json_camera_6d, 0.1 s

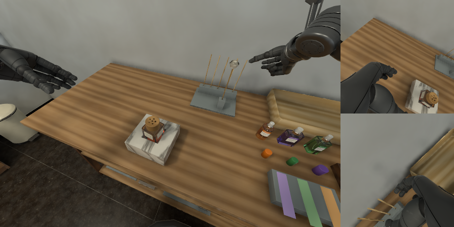R 333 -190 497, -43 -7 90, 90 5 43, 58, tips 15 10 124, 24 83 125, 7 83 125, -10 40 66, -21 40 59. L -268 -75 328, 75 50 42, 23 41 -88, 96, tips 15 12 123, 21 -106 124, 4 -106 125, -13 -107 122, -28 -104 102. Base. Head -4 36. Camera 458, 1 -69 -72
{"right": {"position": [0.333, -0.190, 0.497], "rotation": [0.072, -0.997, -0.041, 0.900, 0.047, 0.433], "gripper": 0.058, "thumb": [0.015, 0.010, 0.124], "index": [0.024, 0.083, 0.125], "middle": [0.007, 0.083, 0.125], "ring": [-0.010, 0.040, 0.066], "little": [-0.021, 0.040, 0.059]}, "left": {"position": [-0.268, -0.075, 0.328], "rotation": [0.618, -0.761, -0.195, 0.225, 0.409, -0.884], "gripper": 0.096, "thumb": [0.015, 0.012, 0.123], "index": [0.021, -0.106, 0.124], "middle": [0.004, -0.106, 0.125], "ring": [-0.013, -0.107, 0.122], "little": [-0.028, -0.104, 0.102]}, "base": [0.000, 0.000, 0.000], "head": [-0.077, 0.632]}

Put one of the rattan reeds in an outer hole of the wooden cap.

{"right": {"position": [0.337, -0.195, 0.527], "rotation": [0.094, -0.991, -0.094, 0.889, 0.041, 0.455], "gripper": 0.059, "thumb": [0.015, 0.010, 0.124], "index": [0.024, 0.083, 0.125], "middle": [0.007, 0.084, 0.125], "ring": [-0.010, 0.040, 0.066], "little": [-0.021, 0.040, 0.059]}, "left": {"position": [-0.268, -0.075, 0.329], "rotation": [0.618, -0.762, -0.195, 0.224, 0.408, -0.885], "gripper": 0.096, "thumb": [0.015, 0.012, 0.123], "index": [0.021, -0.106, 0.124], "middle": [0.004, -0.106, 0.125], "ring": [-0.013, -0.107, 0.122], "little": [-0.028, -0.104, 0.102]}, "base": [0.000, 0.000, 0.000], "head": [-0.077, 0.632]}
